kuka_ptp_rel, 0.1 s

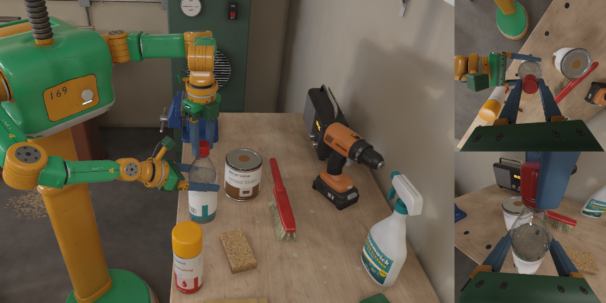R joints 69 7 -104 78 40 -9 -145, 405 180 1009, 29 84 -46, 94 -33 0, 67. L joints 97 38 -81 86 -86 103 -134, 401 166 1116, 1 0 -100, 6 100 0, 34. Torso joints 912. Camera 944 -365 1665, -53 61 -59, 74 67 3

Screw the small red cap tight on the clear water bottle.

R: GRIP(63.0)
L: PTP_REL {A1 -0.01, A2 0.06, A3 -0.01, A4 -0.02, A5 -0.04, A6 0.00, A7 -0.32}
L: GRIP(24.5)
